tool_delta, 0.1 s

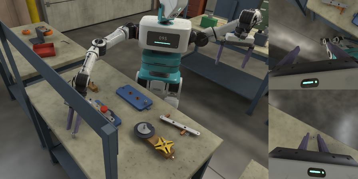R -288 791 688, -22 88 -42, -89 0 46, 36. L 551 549 974, 0 100 0, -98 0 21, 128. Base. Camera 862, 2 61 79, 100 -3 0

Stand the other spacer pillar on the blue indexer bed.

R498501503 L500500500
